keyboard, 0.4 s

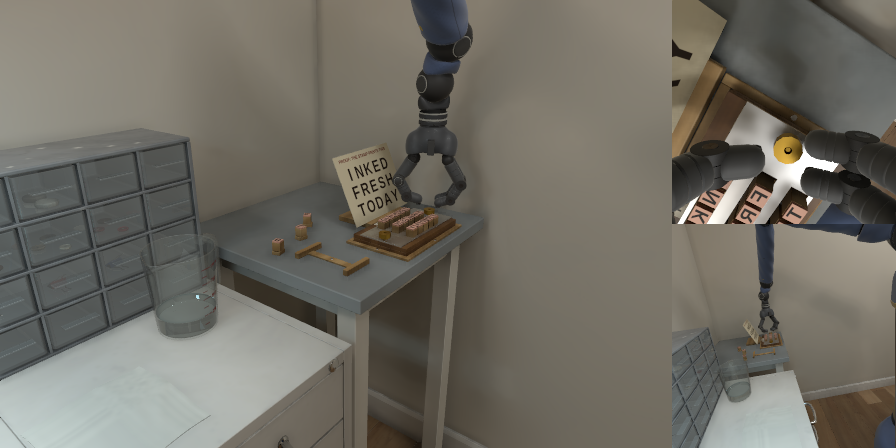R 206 360 1056, 0 100 0, 98 0 -21, 26, tips 0 -25 159, 15 24 160, -15 23 160. Base. Camera 409, 0 36 93, 100 1 0

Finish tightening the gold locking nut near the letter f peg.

> a1 f16 s2 x1
